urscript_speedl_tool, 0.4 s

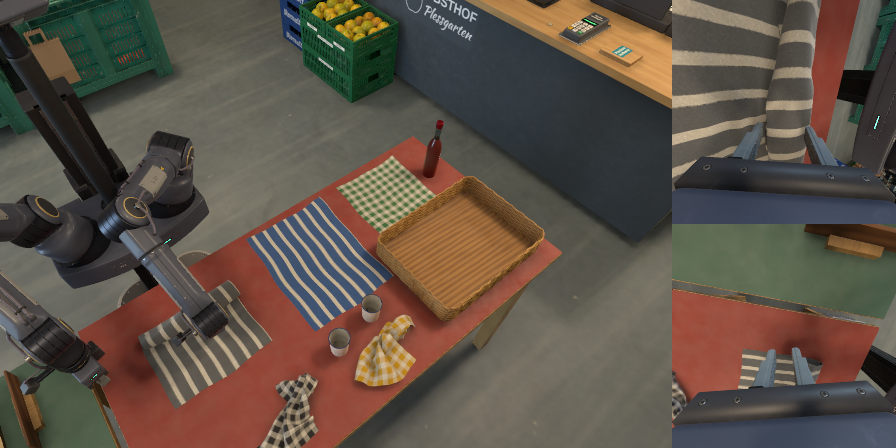R -565 1044 330, 0 100 0, -80 0 60, 22. L -391 1171 549, -36 81 47, -49 -59 64, 58. Base. Camera 1216, -1 80 59, 100 1 0

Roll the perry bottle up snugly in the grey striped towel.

speedl(in_tool([0.000, 0.000, 0.000, 0.00, 0.00, 0.00]), a=5) # right
rq_move(204) # right
speedl(in_tool([0.001, 0.004, 0.003, 0.17, 0.00, 0.00]), a=5) # left
rq_move(73) # left
set_base([0.000, 0.000, 0.000])
